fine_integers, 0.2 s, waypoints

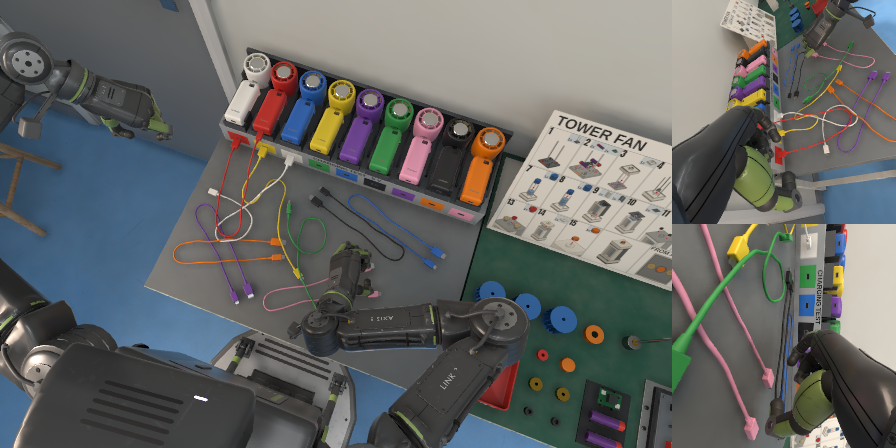R 388 -127 24, 48 -54 -70, 80 60 8, 29, tips 16 16 109, 16 76 108, 6 44 74, -10 40 66, -21 39 60. L 431 337 222, 0 -1 -100, -28 96 -1, 26, tips 16 -19 106, 16 -75 107, 6 -44 74, -10 -40 66, -21 -39 59. Base. Camera 167 -133 951, 30 10 -95, 35 -94 1
38789,-12658,2414,10991,20980,-3590,2896,1619,1572,10893,1610,7578,10795,613,4358,7411,-993,4039,6591,-2131,3899,5954,43148,33686,22168,-4374,31091,-130,2572,1613,-1877,10642,1628,-7508,10738,632,-4391,7382,-1015,-4003,6573,-2124,-3941,5945,0,0,0

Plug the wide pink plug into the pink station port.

39162,-12551,1790,10642,21427,-4731,1716,1685,2240,10695,1702,6713,10796,611,4359,7422,-1005,4049,6507,-2071,3902,5862,43167,33706,22137,-4376,31096,-122,2576,1650,-1882,10640,1629,-7514,10733,634,-4380,7356,-1025,-3994,6538,-2155,-3942,5882,-17,1,5
